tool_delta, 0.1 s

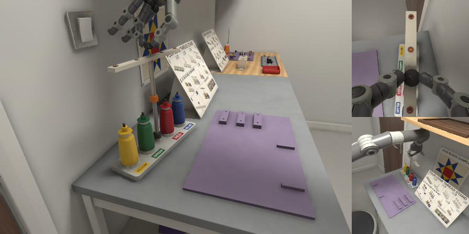R -74 62 616, -27 86 -44, -85 0 52, 22, tips 0 -21 178, 30 117 163, 0 24 179, -30 124 158. Base. Camera 404, -2 44 90, 100 4 0

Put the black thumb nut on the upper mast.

R498500501500500500485t500504499i500504496m500495499r500502498 B500500500
